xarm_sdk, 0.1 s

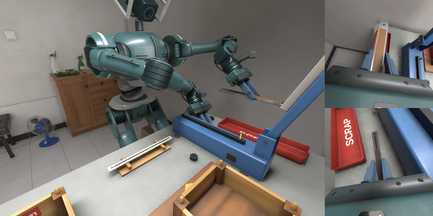R 414 84 796, 73 -11 -68, -14 -99 0, 17. L 532 182 950, 74 -1 -67, -2 -100 -1, 29. Base. Camera 714 -455 1149, -69 60 -40, 66 75 -2
right.set_servo_cartesian([413.7, 84.2, 795.5, 179.7, -47.3, -7.8])
right.set_gripper_position(130)
left.set_servo_cartesian([531.5, 181.9, 950.5, -179.4, -47.6, -1.3])
left.set_gripper_position(227)
base.move(0.0, 0.0, 0.0)

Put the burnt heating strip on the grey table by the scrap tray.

right.set_servo_cartesian([413.8, 84.4, 795.6, 179.6, -47.3, -7.8])
right.set_gripper_position(307)
left.set_servo_cartesian([531.5, 181.7, 950.7, -179.4, -47.6, -1.3])
left.set_gripper_position(0)
